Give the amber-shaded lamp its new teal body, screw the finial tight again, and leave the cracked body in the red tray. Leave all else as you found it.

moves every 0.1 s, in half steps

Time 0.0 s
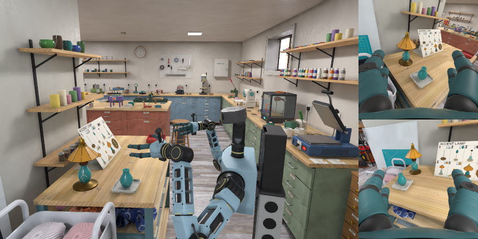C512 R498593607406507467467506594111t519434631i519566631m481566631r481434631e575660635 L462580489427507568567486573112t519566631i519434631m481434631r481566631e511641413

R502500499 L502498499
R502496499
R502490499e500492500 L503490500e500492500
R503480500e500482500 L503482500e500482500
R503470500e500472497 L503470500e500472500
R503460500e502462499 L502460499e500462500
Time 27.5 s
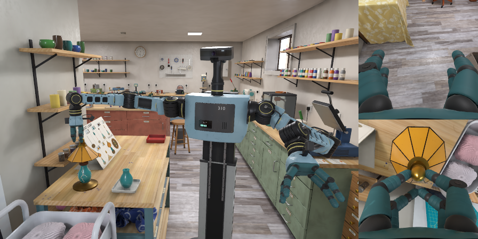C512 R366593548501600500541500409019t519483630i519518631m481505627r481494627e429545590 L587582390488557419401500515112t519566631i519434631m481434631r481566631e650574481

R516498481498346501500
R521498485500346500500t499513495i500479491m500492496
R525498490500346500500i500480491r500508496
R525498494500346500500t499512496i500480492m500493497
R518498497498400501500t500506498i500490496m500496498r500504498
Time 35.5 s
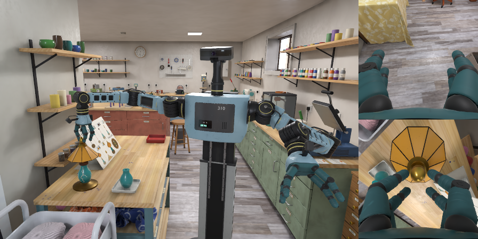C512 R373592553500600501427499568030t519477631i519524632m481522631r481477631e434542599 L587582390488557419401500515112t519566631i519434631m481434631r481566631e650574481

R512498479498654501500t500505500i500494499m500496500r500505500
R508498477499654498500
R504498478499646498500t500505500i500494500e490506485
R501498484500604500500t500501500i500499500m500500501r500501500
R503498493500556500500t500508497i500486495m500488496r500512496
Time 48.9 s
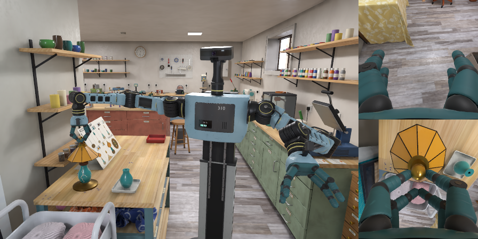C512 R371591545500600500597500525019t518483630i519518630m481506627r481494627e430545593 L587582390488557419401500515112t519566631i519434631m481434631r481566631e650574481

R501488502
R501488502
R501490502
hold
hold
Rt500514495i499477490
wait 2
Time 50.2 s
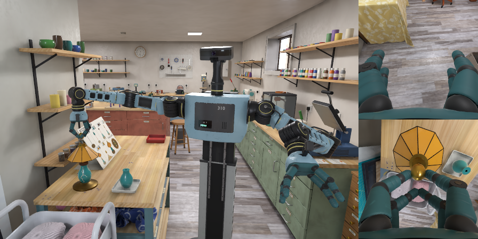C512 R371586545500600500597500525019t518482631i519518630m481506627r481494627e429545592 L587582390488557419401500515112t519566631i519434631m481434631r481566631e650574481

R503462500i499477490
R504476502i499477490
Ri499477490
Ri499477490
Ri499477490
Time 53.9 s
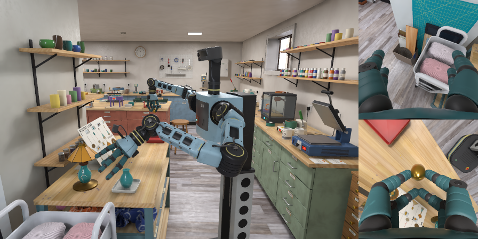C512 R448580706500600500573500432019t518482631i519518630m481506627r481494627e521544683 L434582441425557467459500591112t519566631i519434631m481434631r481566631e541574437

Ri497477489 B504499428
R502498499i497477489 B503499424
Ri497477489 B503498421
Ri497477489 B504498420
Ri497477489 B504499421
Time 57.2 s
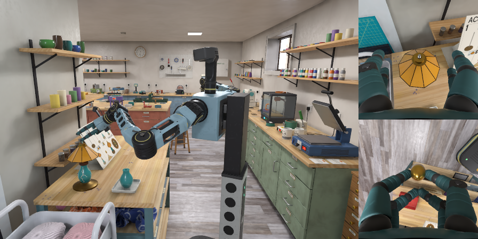C512 R551579746496599514517514403019t519482631i519518630m481506627r481494627e600544681 L382582545420557520525500597112t519566631i519434631m481434631r481566631e466574473

R427486500542494515500i498477489
R427486500543494516500i498477489
R428486502545494515500i498477489
R430486501546494517500i498477489
R430488501546494517500i498477489
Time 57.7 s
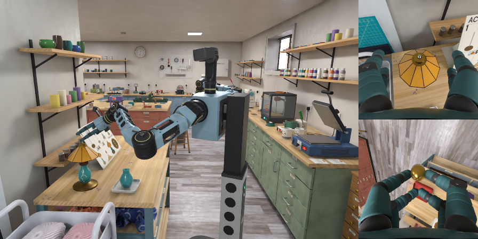C512 R535577747486589543518545413019t518482631i519518630m481506627r481494627e603543679 L382582545420557520525500597112t519566631i519434631m481434631r481566631e466574473

R428488502545494515500i498477489 L500500497t500494500i500506500m500506500r500494500
R426488503545494515500i498477489 L494502499t500488500i500512500m500512500r500488500
R425488504543494516500i498477489 L490506502t500488500i500512500m500512500r500488500
R431490502542494515500i498477489 L477512506500502500500t500489500i500511500m500511500r500489500
R442490501536494514500i498477489 L468516510500504500500t500489500i500511500m500511500r500489500
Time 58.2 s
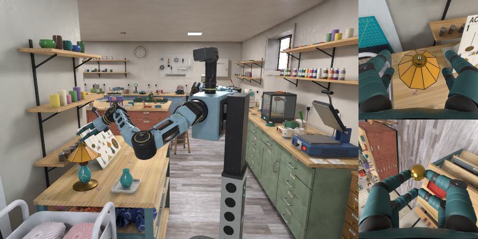C512 R520574749476570567515571432019t518482631i519518630m481506627r481494627e602543679 L380583546421557520525500597091t519553631i519446631m481446631r481554631e465575475

R457492498530494511500i498477489 L468516510t500489500i500511500m500511500r500489500
R470494499520496508500i498477489 L476512507t500489500i500511500m500511500r500489500
R484496499513498505500i498477489 L487506502501502502500t500489500i500511500m500511500r500489500
Ri498477489 Lt500489500i500511500m500511500r500489500
R500496497i498477489 Lt500489500i500511500m500511500r500489500
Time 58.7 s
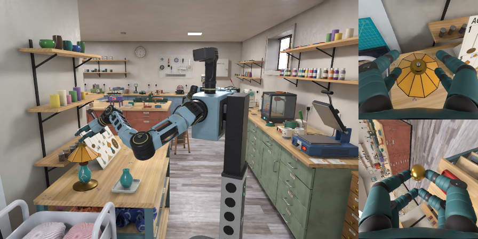C512 R513573750471558576512581443019t518482631i519518630m481506627r481494627e601544680 L375586548421557522527500596059t519536631i519461631m481461631r481539632e463577478

Ri498477489 Lt500495500i500510500m500510500r500490500
Ri498477489 Lt500496500i500505500m500505500r500495500
Ri498477489 Lt500496499i500505499m500505499r500495499
Ri498477489 Lt500488497i500516496m500516496r500484496
Ri498477489 L502500499t500499500i500501500m500501500r500499500
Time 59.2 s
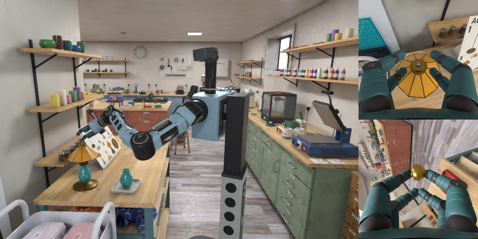C512 R513573750470557576512582444019t518482631i519518630m481506627r481494627e601544680 L375586548421557522527500596038t519526630i519473631m481473631r481527631e464577478

Ri498477489 L497506500
Ri497477489 L491516501t500506501
Ri497477489 L479530505
Ri497477489 L471540508502500499500i500499500m500499500
Ri497477489 L473540507
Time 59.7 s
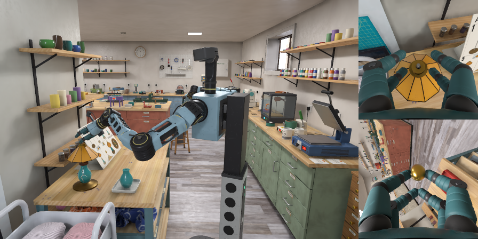C512 R513573749470557576512582444019t518482631i519518630m481506627r481494627e601544680 L372590549421557522527500596042t519529631i519471631m481471631r481529631e463579480

Rt501514495i497477489 L479530505
Ri497477489 L488518501500500500500
Ri497477489
Rt500514495i497477489 L500502497
Ri497477489 Lt500495500i500506500m500506500r500493500
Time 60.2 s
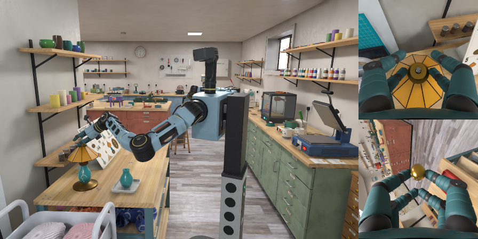C512 R513573749470557576512582444019t519482631i519518630m481506627r481494627e601544680 L369594549421558522527500596042t519529631i519471631m481471631r481529631e462580482

Ri497477489 Lt500489500i500512500m500512500r500488500
Ri497477489 Lt500494501i500506500m500506500r500494500
Ri497477489 Lt500496499i500507498m500507498r500493498
Ri497477489 Lt500494498i500510496m500511496r500488496
Ri497477489 Lt500491496i500515494m500517494r500483494
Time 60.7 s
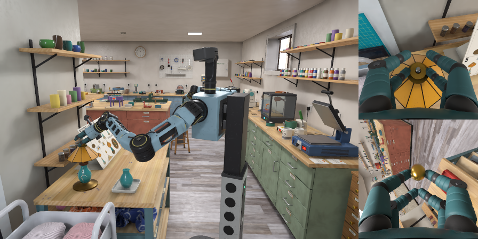C512 R513573750470557576512582443019t519482631i519518630m481506627r481494627e601544680 L369594550421558522527500596022t519520630i519482630m481479631r481521631e462581482

Ri498477489
Ri498477489 Li500508498
Ri498477489 Lt500499500i500503500
Ri498477489
Ri498477489
Ri498477489
Ri498477489
Ri498476489
Ri498476489
Ri498477489
Ri498477489
Ri498477489
Ri498476489
Ri498476489
Ri498476489
Ri498477489
Ri498477489
Ri498476489
Ri498476489
Ri498476489
Ri498476489
Ri498476489
Ri498476489
Ri498476489
Ri498476489
Ri498476489
Ri498476489
Ri498476489
Ri498476489
Ri498476489
Ri498476489
Ri498476489
Ri498476489
Ri498476489
Ri498476489
Ri499476489
Ri499476489
Ri499476489
Ri499476489
Ri499476489
Ri499476489
Ri499476489
Ri499476489
Ri499476489
Ri499476489
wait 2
L502484499t500502501i500497501m500512496r500487496
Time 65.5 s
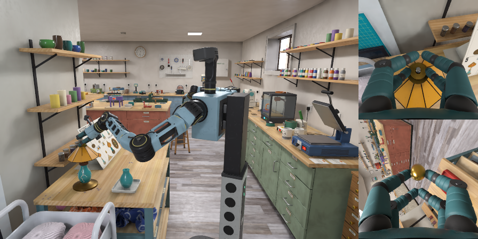C512 R513573750470557576512582444019t519482631i519518630m481506627r481494627e601544680 L369594550421558522527500596003t519513628i519494626m481479631r481520631e462581482

L502468499t500501500i500499500m500515495r500485495
L502438499t500499500
L503412498i500501499r500484494e479470508
L503392498e475464513
Re497508502 L503386498e471462518
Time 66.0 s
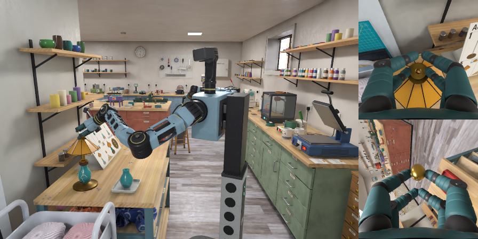C512 R513573749470557576512582444019t519482631i519518630m481506627r481494627e601544680 L369582550421558522527500596003t519512628i519493626m481479631r481520631e460577483

L507394503e472464522
L512408511498502501500
L531438530498504501500
L551466548500508500500
L575492569500512500500
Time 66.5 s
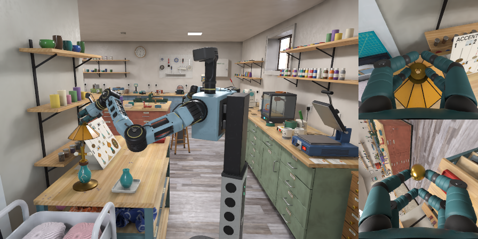C512 R513573749470557576512582444019t519482631i519518630m481506627r481494627e601544680 L373565554422558523529500596003t519512628i519494626m481479631r481520631e455572487

L592508582500516500500
L603522587500518500500
L607532586500520500500e503524515
L608544581502520499500
L608558573502522499500
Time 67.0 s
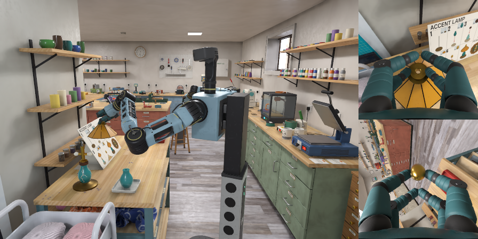C512 R513573750470557576512582443019t519482631i519518630m481506627r481494627e601544680 L393570572425557533540501592003t519512628i519494626m481479631r481520631e456576491

L605572566502522499500
L601584556500522500500
L593596549499522498500e528540490
L584606543500522497500e531538485
L572616537502522499500
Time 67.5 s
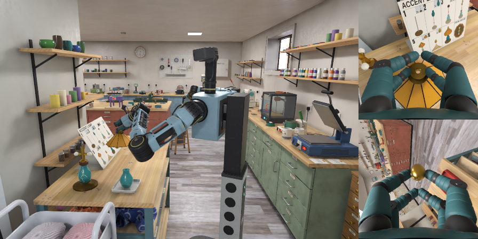C512 R513573750470557576512582443019t519482631i519518630m481506627r481494627e601544680 L413588585431557544554501584003t519512628i519494626m481479631r481520631e461585490

L563624531502522499500
L554628525500522500500
L548632523500520500500e539534482
L538634520500520500500
L531634517500518500500
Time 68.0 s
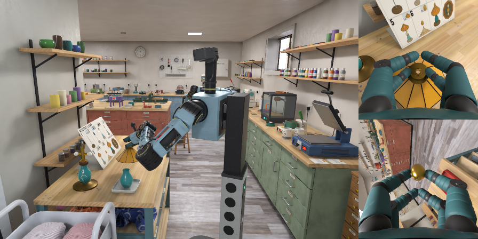C512 R513573750470557576512582443019t519482631i519518630m481506627r481494627e601544680 L424615592438557553565501576003t519512628i519494626m481479631r481520631e469593487

L522622511500514497500
L515602504
L509574499500504500500
L505550497500502500500t500501500r500485495
L502526496t500503501i500496502m500511497r500489497
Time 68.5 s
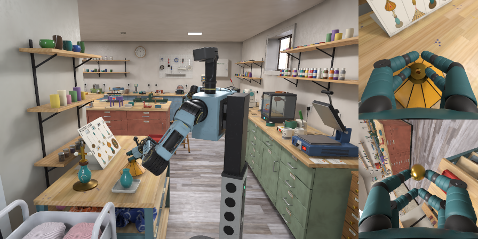C512 R513573750470557576512582443019t519482631i519518630m481506627r481494627e601544680 L427635593441557557570500571003t519512628i519494626m481479631r481520631e475599487

Lt500508502i500488504m500503499r500498499
L500502497t500511503i500483505m500497500r500503500
Lm500496500r500504500e493496500
Lt500506501i500490502m500496500
hold
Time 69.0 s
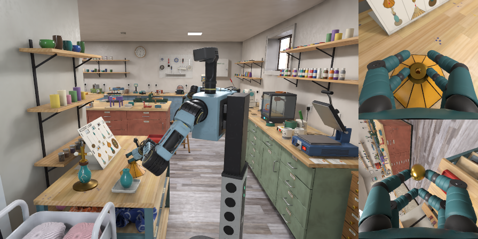C512 R513573750470557576512582443019t519482631i519518630m481506627r481494627e601544680 L427637593442557557570500571030t519524631i519478631m481476631r481524631e475599487

Lt500501500i500498500m500499500
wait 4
L499500496
hold
hold
hold
L507488493t500504500i500495500m500496500r500504500
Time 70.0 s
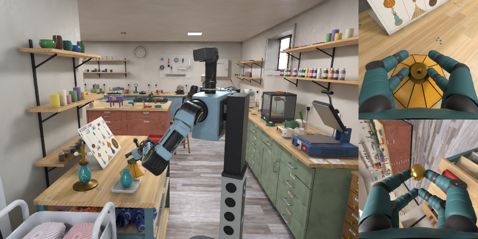C512 R513573750470557576512582443019t519482631i519518630m481506627r481494627e601544680 L427637593442558557570500571033t519525631i519476631m481475631r481525631e475598487

L511474485
L512454472500498500500t500504500r500504500
L504438461500494500500t500499500i500501500m500501500r500499500
L482426449501490502500t500495499i500507499m500506499r500493499
L454418442501484502500t500496500i500504500m500504500r500495500e480452465
